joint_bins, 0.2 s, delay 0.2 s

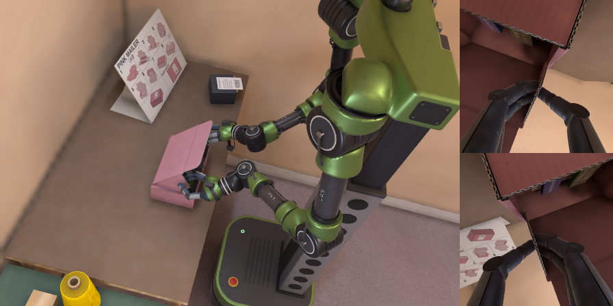R joints -39 -25 99 -68 -68 8, 441 -137 141, 93 14 -34, -5 96 27, 0, tips 0 -8 144, 12 4 144, -12 8 146. L joints -47 -21 96 -67 -75 9, 442 92 139, 93 -15 -34, 6 96 -27, 0, tips 0 7 144, 12 -4 144, -12 -10 145. Torso joints 763. Base. Camera 303 877 1372, 0 -62 -79, -97 -19 14

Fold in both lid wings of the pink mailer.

129 128 128 128 129 128 0 128 128 128 128 128 128 128 128 128 128 128 128 128 128 128 0 128 129 129 128 128 128 128 127 129 128 128 128 128
